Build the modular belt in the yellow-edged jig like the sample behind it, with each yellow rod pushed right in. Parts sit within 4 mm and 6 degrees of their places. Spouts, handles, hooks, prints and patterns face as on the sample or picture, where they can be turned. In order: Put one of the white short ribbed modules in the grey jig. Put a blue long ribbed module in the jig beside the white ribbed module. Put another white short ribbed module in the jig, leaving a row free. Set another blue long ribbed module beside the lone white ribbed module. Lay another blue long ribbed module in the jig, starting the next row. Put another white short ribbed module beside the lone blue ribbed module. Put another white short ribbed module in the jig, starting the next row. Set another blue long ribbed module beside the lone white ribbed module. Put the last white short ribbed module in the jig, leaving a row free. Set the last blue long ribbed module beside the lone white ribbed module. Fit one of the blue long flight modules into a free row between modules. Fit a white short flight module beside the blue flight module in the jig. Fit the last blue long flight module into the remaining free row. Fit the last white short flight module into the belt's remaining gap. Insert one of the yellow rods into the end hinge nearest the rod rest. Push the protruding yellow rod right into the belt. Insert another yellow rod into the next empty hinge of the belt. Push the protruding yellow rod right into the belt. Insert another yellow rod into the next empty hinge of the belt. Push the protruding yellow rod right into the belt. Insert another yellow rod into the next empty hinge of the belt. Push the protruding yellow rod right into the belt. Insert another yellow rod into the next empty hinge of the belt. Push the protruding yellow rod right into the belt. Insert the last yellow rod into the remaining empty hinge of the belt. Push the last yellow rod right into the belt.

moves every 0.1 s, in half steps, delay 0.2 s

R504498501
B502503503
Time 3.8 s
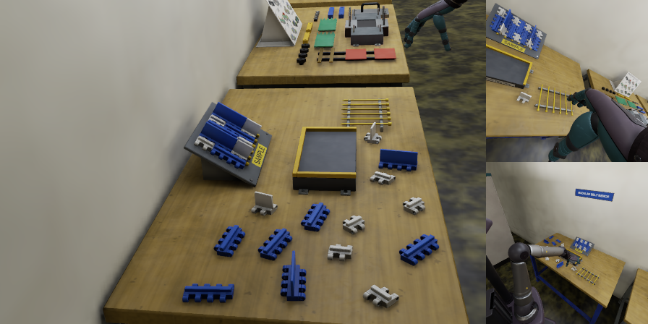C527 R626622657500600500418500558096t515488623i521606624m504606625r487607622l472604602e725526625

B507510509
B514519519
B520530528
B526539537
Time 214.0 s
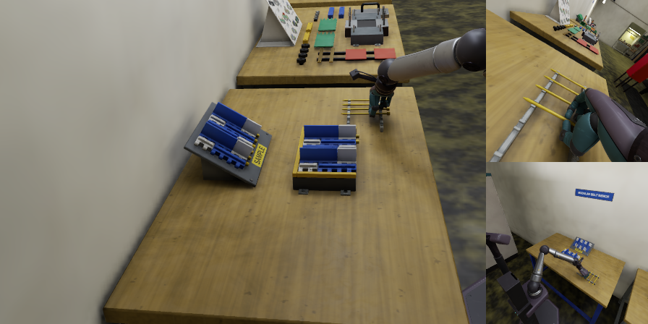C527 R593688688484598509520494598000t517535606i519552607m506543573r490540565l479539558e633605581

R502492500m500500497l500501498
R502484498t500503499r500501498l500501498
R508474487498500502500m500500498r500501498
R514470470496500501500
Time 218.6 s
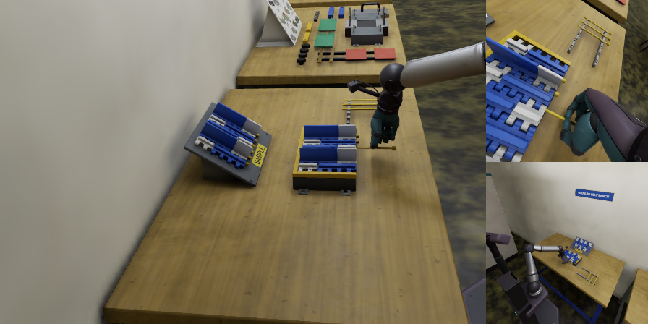C527 R575682612476593471521535591000t517537606i519552608m506544564r490543557l478541552e653598555

hold
Rt502510496i502489492r500501499l500500499
Ri503488491
Rt503511495
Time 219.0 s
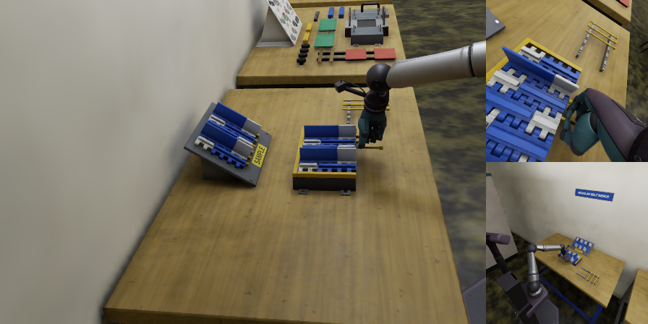C527 R570682613476593470521535591000t517537606i519552608m506545563r490543557l478541552e650600556

Rt502509496i502490493
Rt501503499i501496498
R500498500t500499500i500501500
R500498498t500497500i500503500
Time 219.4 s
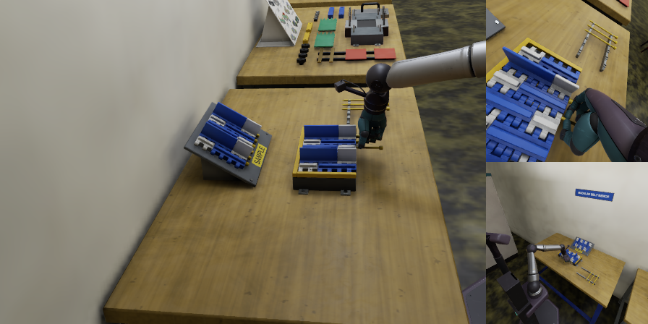C527 R570682613476592471521535591000t517537606i519552608m506545563r490543556l478541551e650600556

Rt500494500i500505500
R500498498t500489500i499514499m500498503r500500503l501498502
R502496502t500494500i498514499m500498507r500498506l501498505
R505482509t500498500i498513499m500499509r500497507l500499504
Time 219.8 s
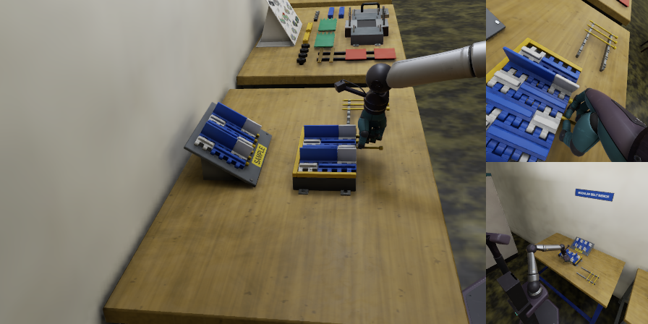C527 R570682613476592471522535591002t517533606i519555608m506545563r490543556l478541551e650600555

R515470510i499508500r500499504l500499506
R546468490501500508500m500501505r500500502
R578476462500502516500i500499501r500500502l501500504e599456468
R600484442501504524500i500495501m500500502r500500502l501500502e632450461
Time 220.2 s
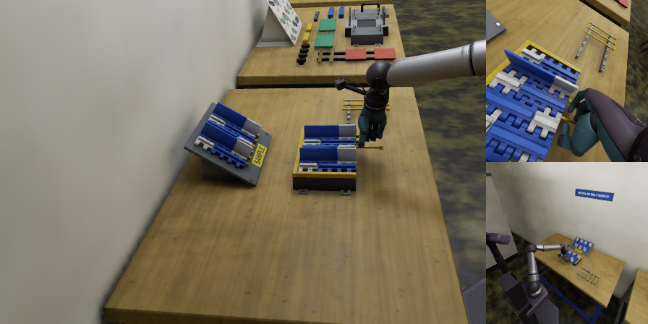C527 R571679614476592471521535591013t517529606i517570607m506543572r490541563l478539557e653597555

R600488440499504524500i500494501e636456465
R572494459500502516500r500499501e597470480
Ri500498500r500499501
hold
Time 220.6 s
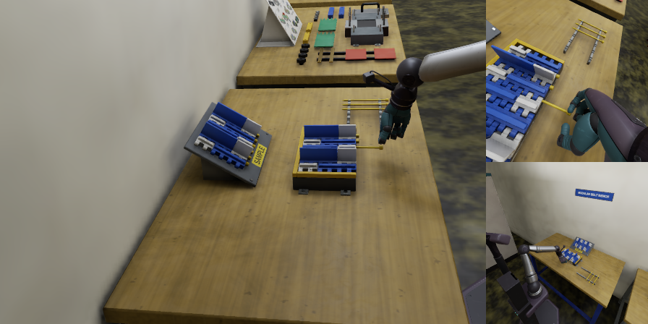C527 R584676605464589471519537591011t517529606i517567608m506544574r490541565l479539559e671590550

Rr500500501
hold
R502502502
R501516504
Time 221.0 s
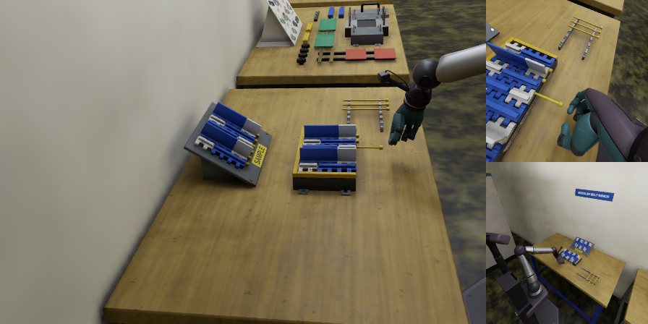C527 R589676603462588472518537591010t517529606i517565608m506543574r490540566l479539560e677589549

R499530508
R489530509
R477520509
R459506509
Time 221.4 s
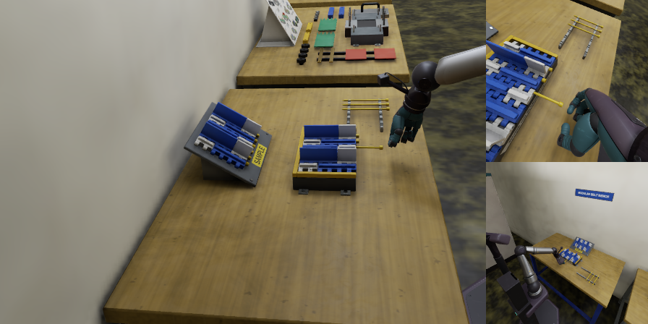C527 R588678603462588472518537591010t517529606i517565608m506543574r490541566l479539560e676589549

R444502511
R434500512
R432500511500500502500
R440498510i500499500
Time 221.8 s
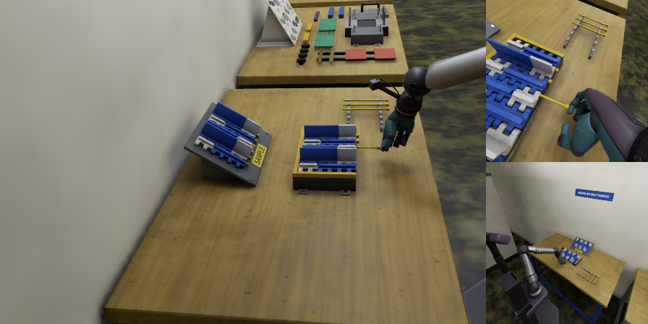C527 R581681605462588472518537591010t517529606i517565608m506543574r490541566l479539560e666593550

R450498510
R465498508
R477498505
hold
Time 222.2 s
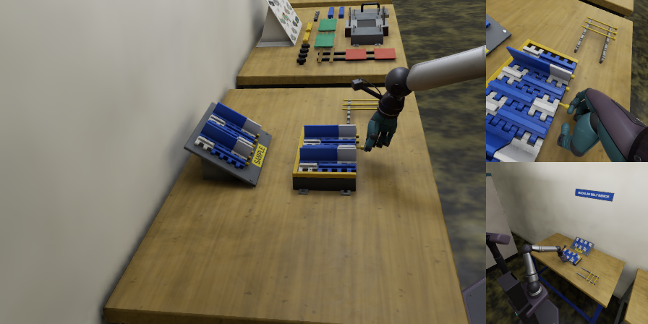C527 R570681606461588472518537591010t517529606i517565608m506543574r490541566l479539560e658596551

R496498501
Ri500499499
hold
hold
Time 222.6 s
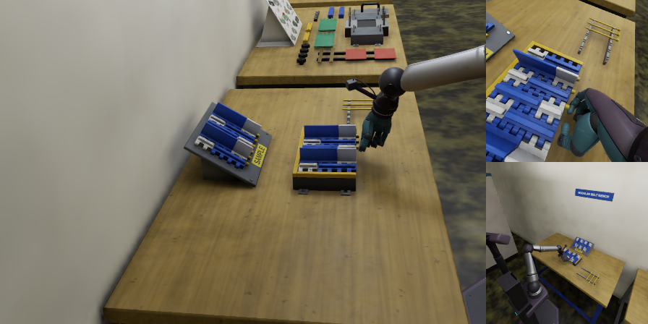C527 R568681607461588472518537591010t517529606i517565608m506543574r490541566l479539560e657597551

R512494500t500501500i500498500
R528490502t501507498i501493498m500500498r500500498l500500498
R536488533504500497500t501513495i502487494m500500497r500500497l501500497
R537492569509500495500t502517493i503485492m500500497
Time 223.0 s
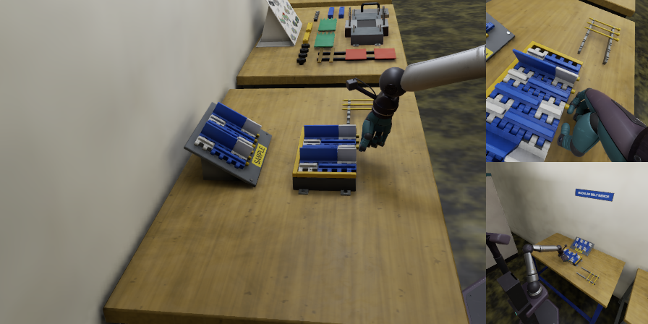C527 R570680607461588472518537591008t517531606i518563607m506543574r490541566l479539559e659596551

R535496605513500492500t501511496i502490496m500500497r500500497l501501497
R533498619515498492500t499492504i498508505m500500502r500500502l500500502
R534498625515498490500r500500502
R536498628517500490500i498508504m500500502l500500503e461508533
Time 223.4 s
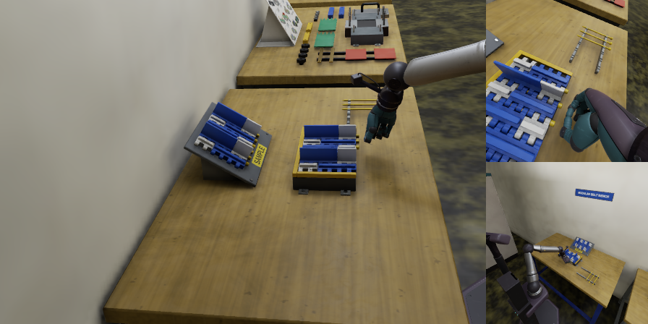C527 R576680622465591477519531593000t518541603i520554604m506543571r490540563l479539556e657594556

R536498628517500490500t500496502m500500502r500500502e459512535
R536498628517500492500e459512539
R536498628515500492500
R536498628517500490500
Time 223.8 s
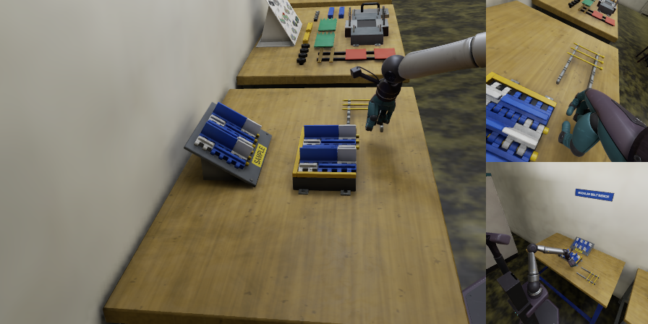C527 R582680644470595486520520596005t517533606i518562608m506543574r490540566l479539559e650596562

R534498627517500490500
R534498627517500490500
R534500627517500492500
R534504627517500492500
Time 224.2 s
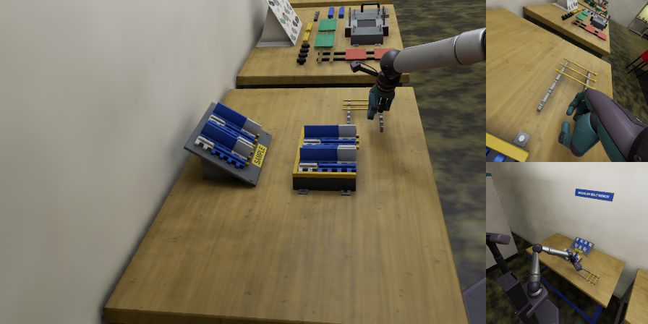C527 R588680667476597496520509597005t518532607i518562608m506543574r490540566l479539559e643598572

R533508621515500492500
R532510613515500492500
R525512588511500493500
R518512563508500497500
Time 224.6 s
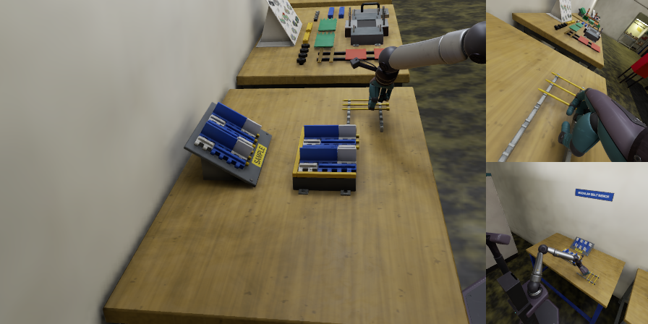C527 R593681689482598505520499598005t518532607i518562608m506543574r490540566l479539559e636601584

R510508534506500499500
hold
hold
R502498498500500500500
